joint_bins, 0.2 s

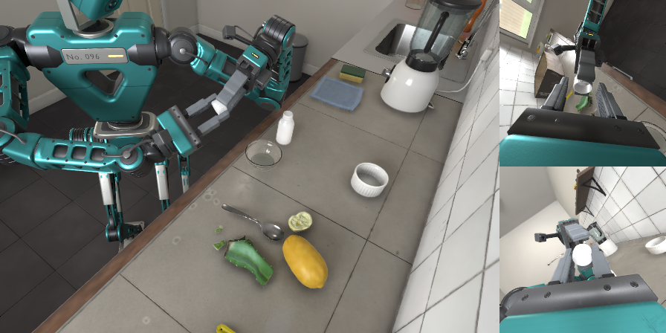R joints 76 -8 -82 67 10 41 -79, 363 296 237, -36 87 34, 73 49 -47, 33. L joints 13 58 40 125 -71 92 -79, 357 312 244, 58 -66 -48, -57 9 -81, 53. Torso joints 120. Camera 912 248 638, -67 16 -73, 16 98 6

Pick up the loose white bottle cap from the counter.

130 132 127 132 128 127 130 81 128 128 135 126 132 134 128 203 128
